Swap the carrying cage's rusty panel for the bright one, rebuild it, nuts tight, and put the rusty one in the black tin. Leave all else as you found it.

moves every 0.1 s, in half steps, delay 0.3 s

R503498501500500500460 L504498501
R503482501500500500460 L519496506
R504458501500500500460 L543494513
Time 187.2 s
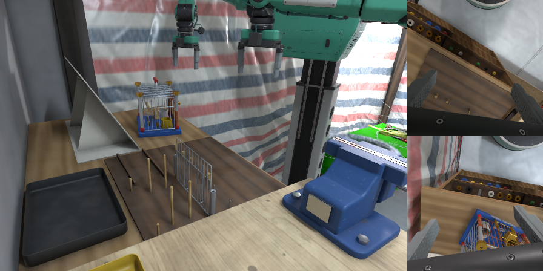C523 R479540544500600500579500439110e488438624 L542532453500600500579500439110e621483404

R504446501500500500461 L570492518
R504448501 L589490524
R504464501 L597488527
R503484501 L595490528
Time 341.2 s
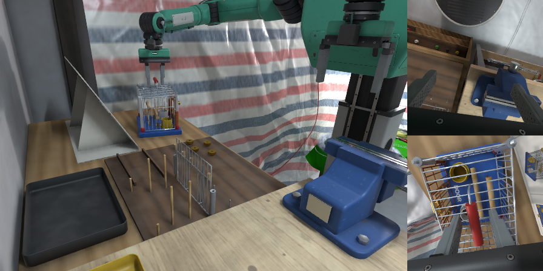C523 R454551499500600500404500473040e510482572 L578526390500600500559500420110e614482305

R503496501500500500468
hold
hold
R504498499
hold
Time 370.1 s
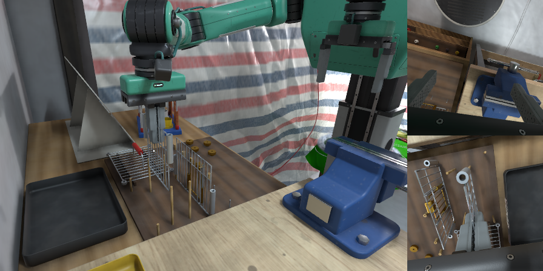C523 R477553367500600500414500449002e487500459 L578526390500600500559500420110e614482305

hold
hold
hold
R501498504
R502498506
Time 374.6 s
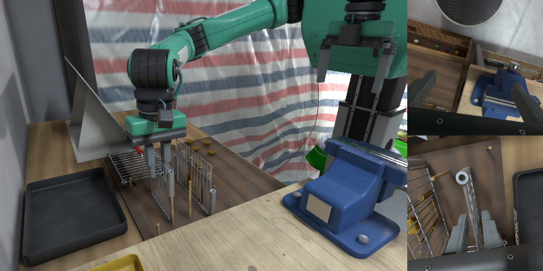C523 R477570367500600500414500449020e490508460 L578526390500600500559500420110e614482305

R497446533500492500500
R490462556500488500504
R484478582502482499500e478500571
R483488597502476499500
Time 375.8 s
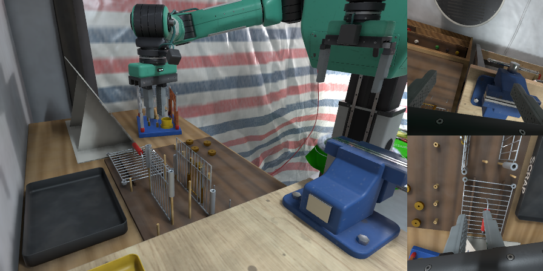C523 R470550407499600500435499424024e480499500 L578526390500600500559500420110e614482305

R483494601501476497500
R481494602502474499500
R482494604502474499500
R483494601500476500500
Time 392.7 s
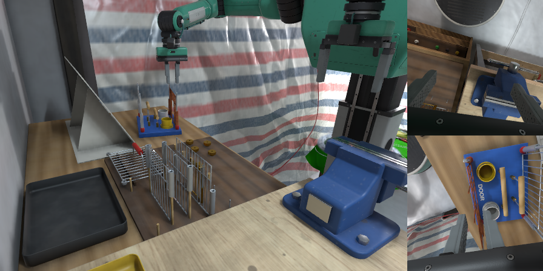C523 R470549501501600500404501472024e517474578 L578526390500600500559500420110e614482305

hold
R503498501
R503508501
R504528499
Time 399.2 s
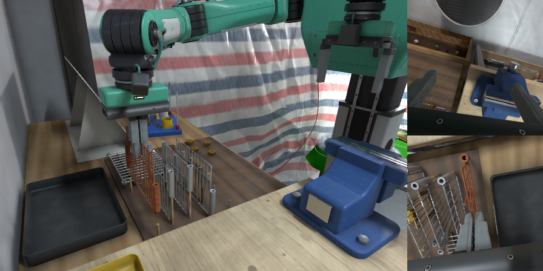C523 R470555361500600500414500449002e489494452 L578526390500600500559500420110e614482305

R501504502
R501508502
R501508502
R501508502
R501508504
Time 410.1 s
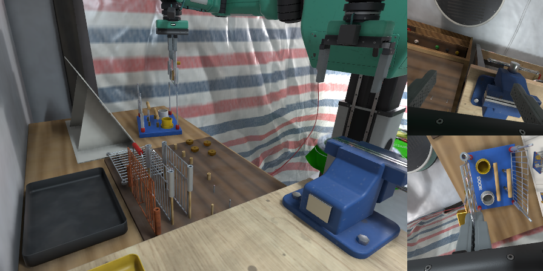C523 R470525501499600501404499473002e520473580 L578526390500600500559500420110e614482305

R505496496
R505496496
hold
hold
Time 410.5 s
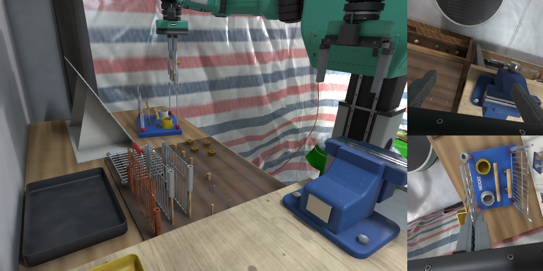C523 R470525501499600501404500472002e520473580 L578526390500600500559500420110e614482305

hold
R503498501
R503504501
R503506501
R502506499
R502508499
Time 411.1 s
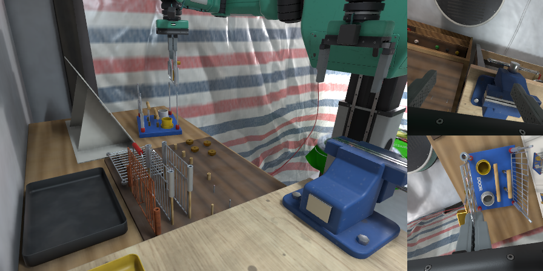C523 R470525501499600501404499472002e520473580 L578526390500600500559500420110e614482305

R502508499
R503506501
R503506501
R503508501
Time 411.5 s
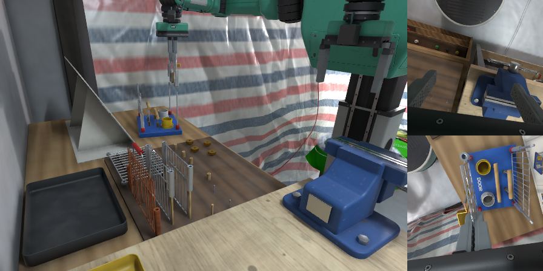C523 R470528501499600501404500472002e520473580 L578526390500600500559500420110e614482305

R503508501
R504508499
R504506499
R504506499
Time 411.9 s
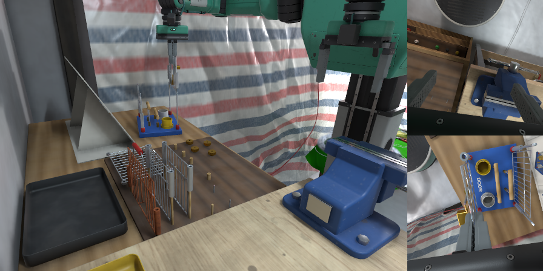C523 R470530501499600501404500472002e520473580 L578526390500600500559500420110e614482305

R503506501
R503508501
R502508499
R504506499
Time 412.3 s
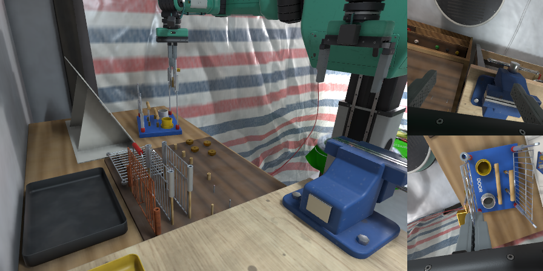C523 R470532501499600501404500472002e520473580 L578526390500600500559500420110e614482305

R504506499
R504506501
hold
hold
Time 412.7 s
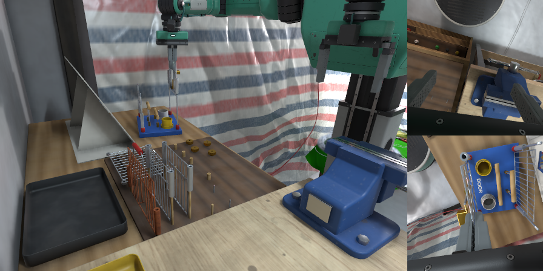C523 R470535501499600501404500472002e520473580 L578526390500600500559500420110e614482305

hold
R502514499
R502534499
R504542499
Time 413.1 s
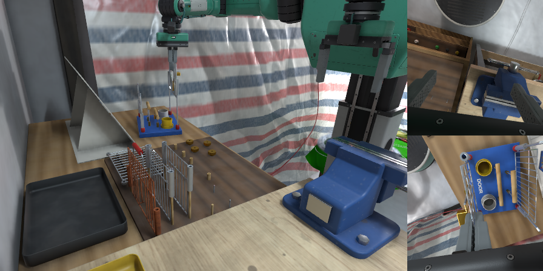C523 R470536501499600501404499473002e520473580 L578526390500600500559500420110e614482305

R504542499
R504542501
R504544501
R504542499
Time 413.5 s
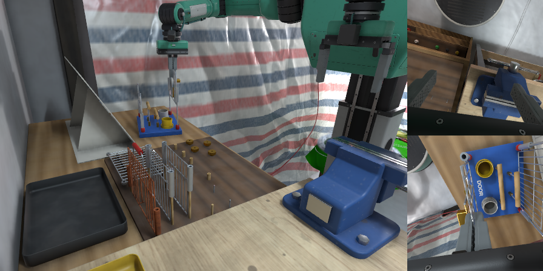C523 R470544501499600501404499472002e519474579 L578526390500600500559500420110e614482305

R504542499
R504544499
R504542499
R504532499
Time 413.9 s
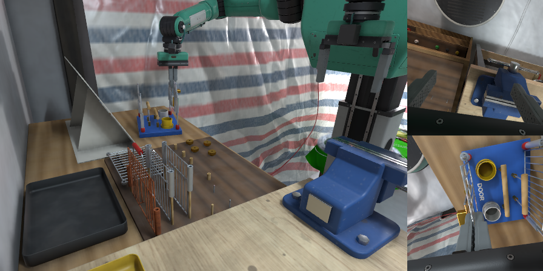C523 R470554501499600501404499473002e518475578 L578526390500600500559500420110e614482305

R504522499
R504516501
R504514499
R504506499
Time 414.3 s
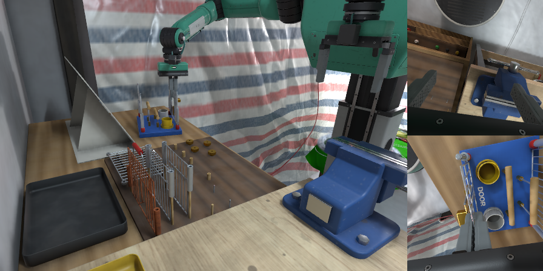C523 R470563501499600501404499472002e516476577 L578526390500600500559500420110e614482304

hold
hold
R502496499500500500500
hold
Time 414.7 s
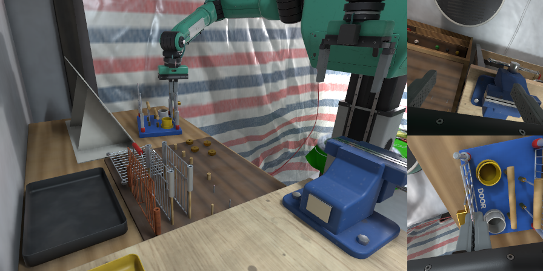C523 R470565501499600501404499473002e515477576 L578526390500600500559500420110e614482305

hold
hold
R504498499500500500518
hold
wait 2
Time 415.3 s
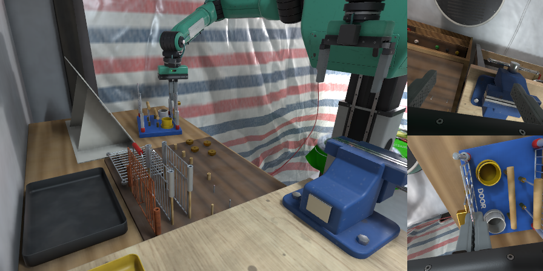C523 R470565501499600501404499473002e515477576 L578526390500600500559500420110e614482305

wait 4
R503498501501500502500
hold
R503498501
hold
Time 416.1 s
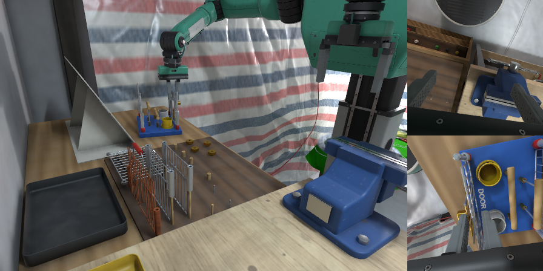C523 R470565501499600501404500473020e515477576 L578526390500600500559500420110e614482305

hold
R504470499
R504440499
R506424498
R505422496
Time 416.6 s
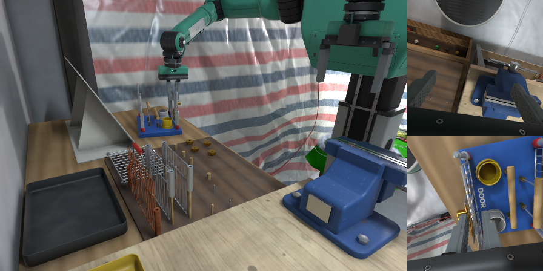C523 R470565502499600501404499473020e515477576 L578526390500600500559500420110e614482305

R505434483
R506454464502498499504
R510474437502496499500
R514488414500496500500
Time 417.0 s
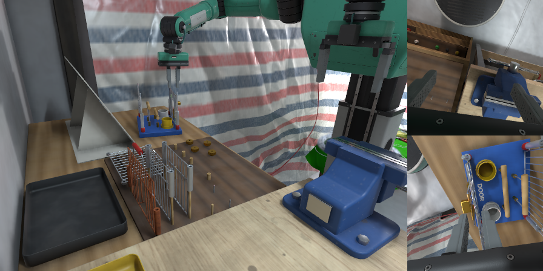C523 R470551501499600501404499473020e518474578 L578526390500600500559500420110e614482305

R515496399500494500500
R517500399500494500500
R515502399498494501500e437534425
R515502399498494501500e438530416
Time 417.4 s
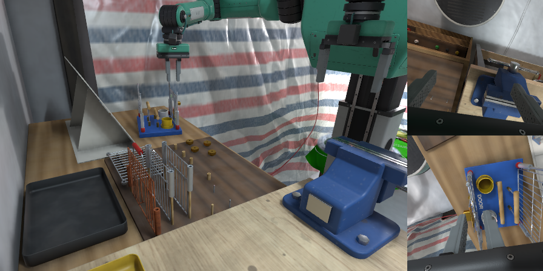C523 R472544488499600501404499471024e510478572 L578526390500600500559500420110e614482305

R517504397500494500500e439528411
R517504399500494500500e447532409
R515500399500494500500e453528408
R517502399500494500500
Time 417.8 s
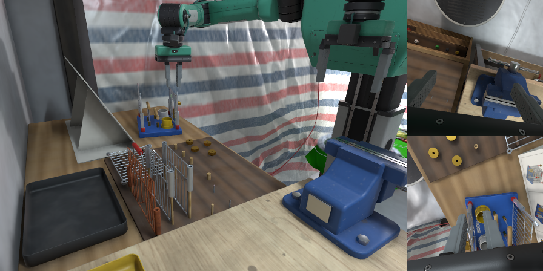C523 R475545466499600501406499466024e496486556 L578526390500600500559500420110e614481305

R517502399498494501500
R515502399498494501500
R515502399498494501500
R517502397498494501500
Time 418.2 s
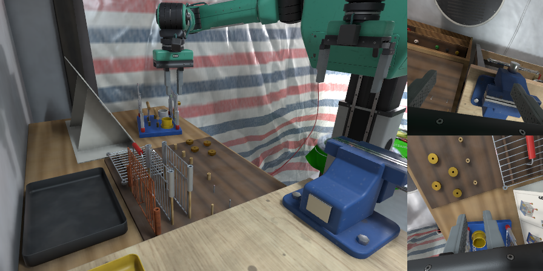C523 R478546443500600501408500462024e486492535 L578526390500600500559500420110e614482305

R517502397500494500500
R515502399500494500500
R515502399498494501500
R516502401498494501500
